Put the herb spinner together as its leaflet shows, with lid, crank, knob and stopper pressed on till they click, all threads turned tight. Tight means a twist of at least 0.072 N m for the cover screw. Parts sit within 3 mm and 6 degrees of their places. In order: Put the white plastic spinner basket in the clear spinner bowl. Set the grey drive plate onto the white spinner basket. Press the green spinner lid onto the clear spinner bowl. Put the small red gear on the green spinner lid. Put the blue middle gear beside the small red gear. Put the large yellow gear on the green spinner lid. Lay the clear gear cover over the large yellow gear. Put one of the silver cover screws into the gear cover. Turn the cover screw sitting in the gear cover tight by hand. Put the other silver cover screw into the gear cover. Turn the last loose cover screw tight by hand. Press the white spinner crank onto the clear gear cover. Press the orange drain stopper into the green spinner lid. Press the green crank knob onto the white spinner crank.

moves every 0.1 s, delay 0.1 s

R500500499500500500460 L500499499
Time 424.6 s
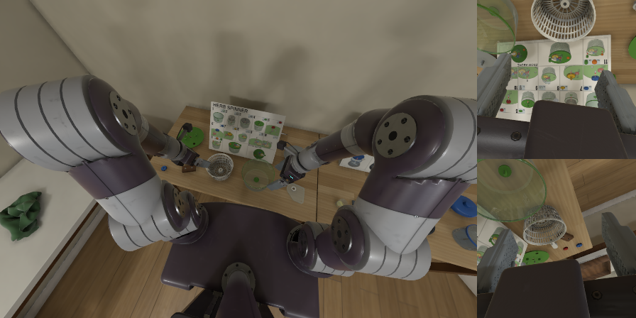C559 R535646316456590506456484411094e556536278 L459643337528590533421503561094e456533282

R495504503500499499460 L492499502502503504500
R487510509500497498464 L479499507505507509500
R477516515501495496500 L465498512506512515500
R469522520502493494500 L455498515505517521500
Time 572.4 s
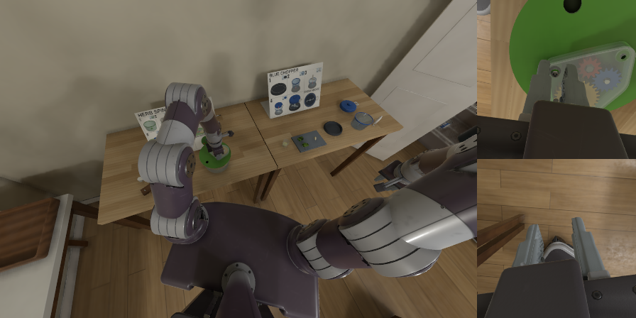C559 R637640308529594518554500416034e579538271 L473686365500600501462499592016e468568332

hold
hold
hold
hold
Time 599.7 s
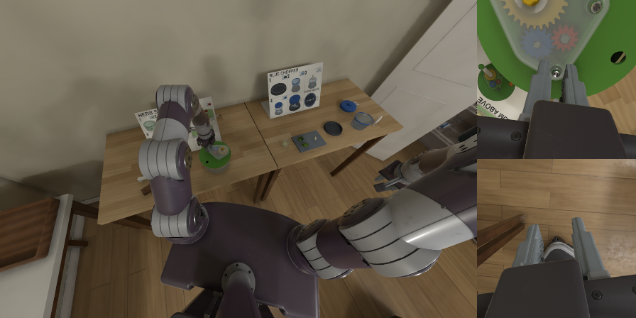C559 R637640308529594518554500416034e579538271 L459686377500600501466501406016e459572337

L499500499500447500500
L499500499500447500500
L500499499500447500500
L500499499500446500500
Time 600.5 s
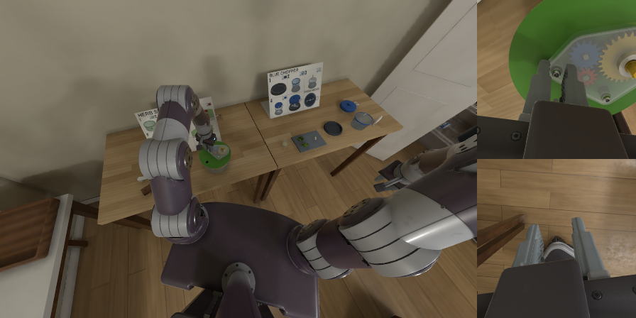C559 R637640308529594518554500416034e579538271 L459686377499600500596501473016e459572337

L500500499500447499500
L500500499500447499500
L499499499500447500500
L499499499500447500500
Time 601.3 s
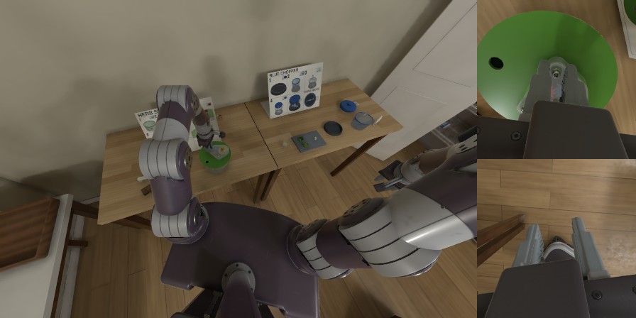C559 R637640308529594518554500416034e579538271 L459686377500600500520500598016e459573337

L500499499501447500500
L500499499501447500500
L499499499500447500500
L499500499500446500500
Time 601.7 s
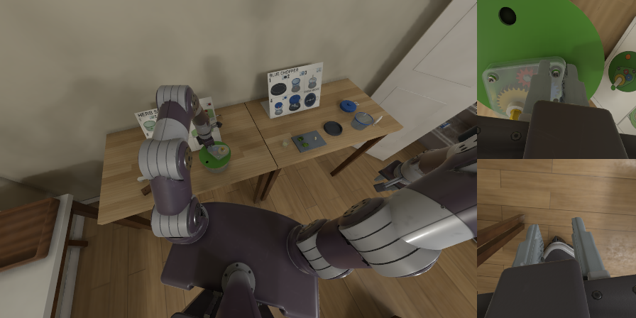C559 R637640308529594518554500416034e579538271 L459686377500600501442500581016e459572337

L500500499500451500500
L500499499500470500500
L499499499500490500500
hold
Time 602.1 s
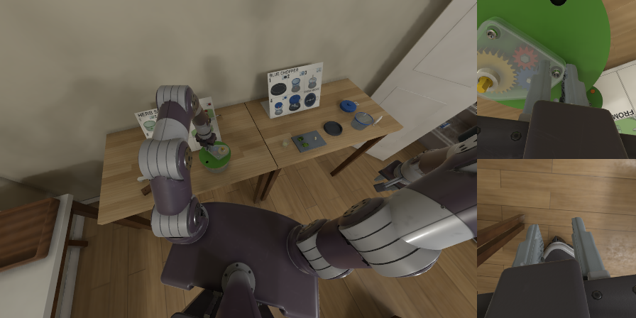C559 R637640308529594518554500416034e579538271 L459686377500600500404500527016e459573337

L499499499500500500484
hold
hold
hold
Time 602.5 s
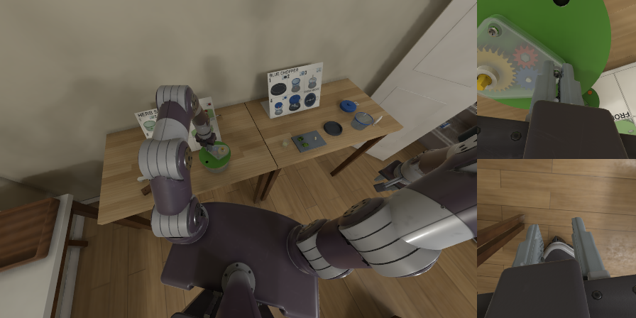C559 R637640308529594518554500416034e579538271 L459686377500600500403500525008e459573337

L500499499500504500500
L500499499500523500500
L500499499500543500500
L500499499501552500500
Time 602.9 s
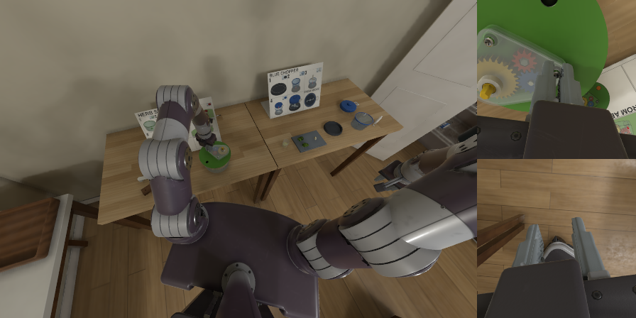C559 R637640308529594518554500416034e579538271 L459686377500600500412500548008e459573337

L500499499500554500500
L500499499500553500500
L500499499500553500500
L500499499500553500500
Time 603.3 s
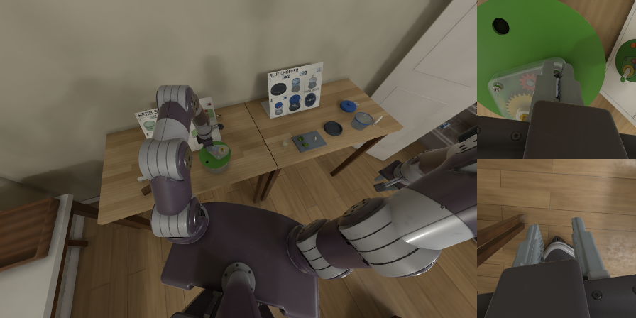C559 R637640308529594518554500416034e579538271 L459686377500600501476499597008e459573337

L500499499500554500500
L500499499500553500500
L500499499500553500500
L500499499499553500500
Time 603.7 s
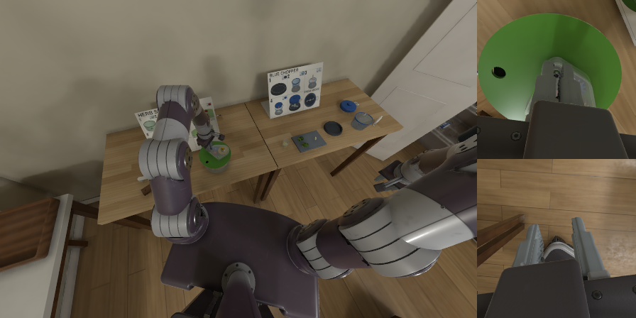C559 R637640308529594518554500416034e579538271 L459686377499600501554499584008e459572337

L500499499499553500500
L500499499500553500500
L500499499500554500500
L500499499500553500500
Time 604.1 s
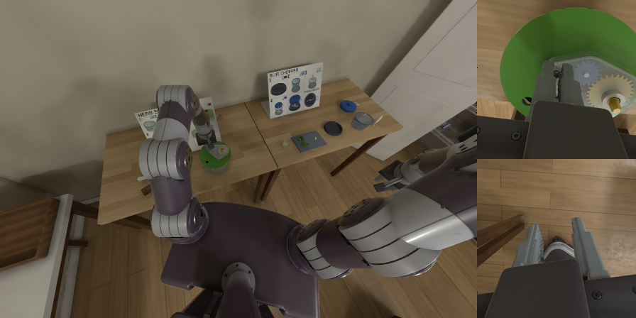C559 R637640308529594518554500416034e579538271 L459686377500600501598500517008e459573337

L500499499500554500500
L500499499500554500500
L499499499500553500500
L499499499500553500500
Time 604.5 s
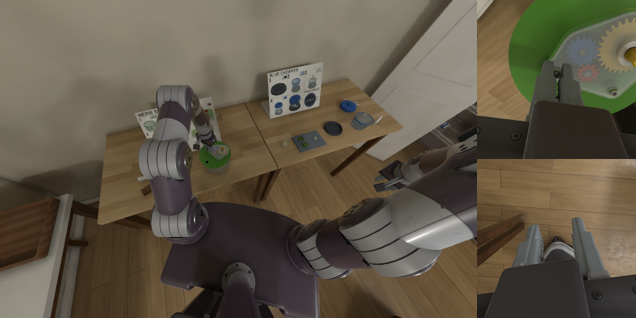C559 R637640308529594518554500416034e579538271 L459686378500600501579501439008e459572337

L500499499500553500500
L500499499500553500500
L499499499500553500500
L499499499500553500500
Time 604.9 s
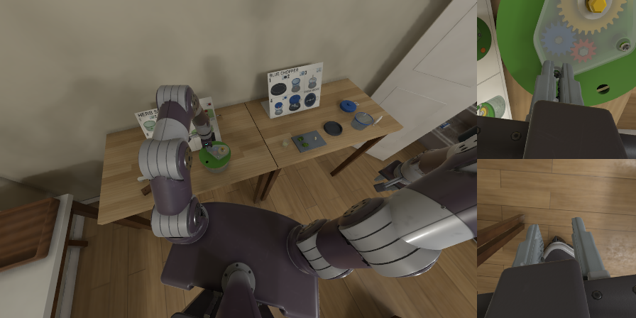C559 R637640308529594518554500416034e579538271 L459686377500600501520501402008e459572337

L500499499500554500500
L499499499500553500500
L499499499500553500500
L500499499500553500500
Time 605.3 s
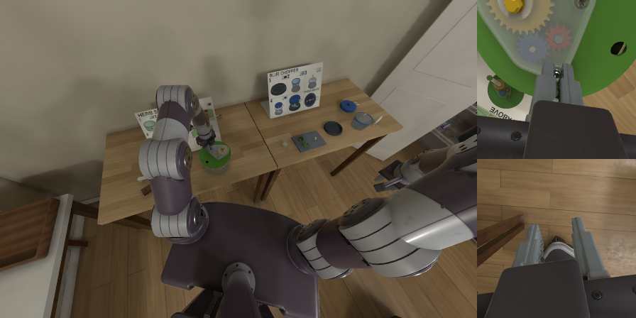C559 R637640308529594518554500416034e579538271 L459686377500600501434501425008e459573337

L500499499500550500500
L499499499500531500500
L500499499500510500500
hold
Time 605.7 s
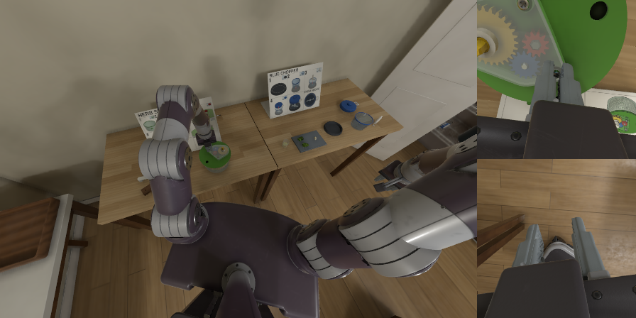C559 R637640308529594518554500416034e579538271 L459686377500600501404500474008e459573337

hold
L499499499500500500510
L500499499500500500508
L500499499
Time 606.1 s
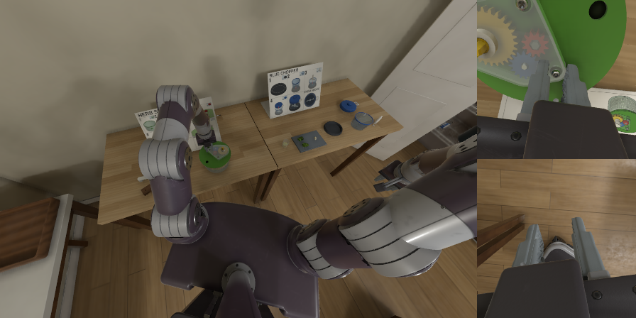C559 R637640308529594518554500416034e579538271 L459686377500600501403500474018e459573337

hold
L499499499500488500500
L499499499500466500500
L499499499500451500500
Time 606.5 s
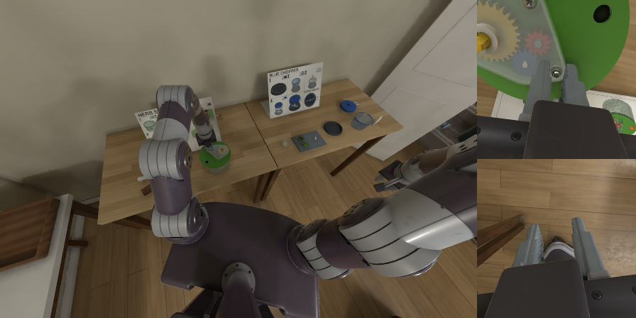C559 R637640308529594518554500416034e579538271 L459686377500600500408500460016e459573337

L499499499500447500500
L500499499500447500500
L500499499500447500500
L499499499500446500500
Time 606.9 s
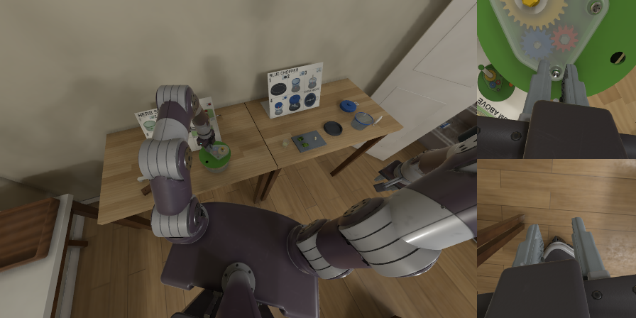C559 R637640308529594518554500416034e579538271 L459686377500600501466501406016e459572337

L499499499500447500500
L500500499500447500500
L500500499500447500500
L499499499500447500500
